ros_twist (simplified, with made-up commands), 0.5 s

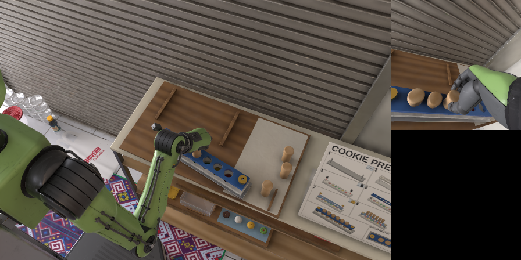R 458 -224 132, 7 10 -99, 91 -42 2, 28, tips 14 24 124, 24 67 126, 6 67 125, -10 43 56. Base. Camera -34 -568 1210, 43 30 -85, 51 -86 -4

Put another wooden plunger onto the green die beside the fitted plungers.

twist: {linear: {x: -0.001, y: -0.001, z: -0.047}, angular: {x: 0.00, y: -0.02, z: 0.02}}
gripper: {position: 0.013}
thumb: {thumb_x: 0.000, thumb_y: 0.000, thumb_z: 0.000}
index: {index_x: 0.000, index_y: 0.000, index_z: 0.000}
middle: {middle_x: 0.000, middle_y: 0.000, middle_z: 0.000}
ring: {ring_x: 0.000, ring_y: 0.000, ring_z: 0.000}
cmd_vel: {linear: {x: 0.000, y: 0.000}, angular: {z: 0.000}}
